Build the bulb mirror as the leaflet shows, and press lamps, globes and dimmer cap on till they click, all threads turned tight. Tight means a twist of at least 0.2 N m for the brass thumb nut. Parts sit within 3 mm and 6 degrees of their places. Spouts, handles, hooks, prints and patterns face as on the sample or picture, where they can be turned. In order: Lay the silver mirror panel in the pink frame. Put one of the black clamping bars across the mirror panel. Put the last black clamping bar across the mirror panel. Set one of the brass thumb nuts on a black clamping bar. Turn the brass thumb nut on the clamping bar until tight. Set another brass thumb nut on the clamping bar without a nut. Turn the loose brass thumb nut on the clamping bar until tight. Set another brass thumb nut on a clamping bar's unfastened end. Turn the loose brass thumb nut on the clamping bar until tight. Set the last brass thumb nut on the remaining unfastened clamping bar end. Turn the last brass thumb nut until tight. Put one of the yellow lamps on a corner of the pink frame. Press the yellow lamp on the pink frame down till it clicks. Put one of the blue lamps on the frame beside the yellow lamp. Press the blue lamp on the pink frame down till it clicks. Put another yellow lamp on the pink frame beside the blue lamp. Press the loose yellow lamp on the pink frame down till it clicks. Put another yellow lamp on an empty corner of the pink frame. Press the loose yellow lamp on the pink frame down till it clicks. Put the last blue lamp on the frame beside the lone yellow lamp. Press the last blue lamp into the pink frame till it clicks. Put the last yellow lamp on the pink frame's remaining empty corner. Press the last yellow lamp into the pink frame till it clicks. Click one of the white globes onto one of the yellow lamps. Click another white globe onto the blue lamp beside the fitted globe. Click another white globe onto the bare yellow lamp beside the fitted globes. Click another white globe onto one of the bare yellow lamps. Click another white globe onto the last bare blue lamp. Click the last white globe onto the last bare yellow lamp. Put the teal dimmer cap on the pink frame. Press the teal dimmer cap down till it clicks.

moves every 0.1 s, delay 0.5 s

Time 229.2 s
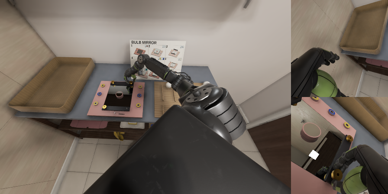C555 R472641387500600499400500507021t514527624i524563626m506564625r490543556l478542551e550595337 L378542261500600500569501428096t515512623i521394624m504394625r487393622l472396602e383530178 E456555

R499500515500500499500i501497500r500500504l500500503
R495501514r500500502l500500502
R490500496r500500502
R491499478r500500502
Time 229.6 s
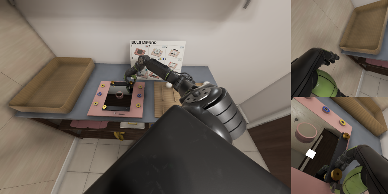C555 R472642387499600499401500512036t515521624i523573625m506572625r490542558l478541553e552595336 L378542261500600500569500428096t515512623i521394624m504394625r487393622l472396602e383531178 E456555

R500498471r500500502l500500501
R508498475500500501500t505504500r500499501
R516498491t504505500r500499501
R517499509t501501500l501499501
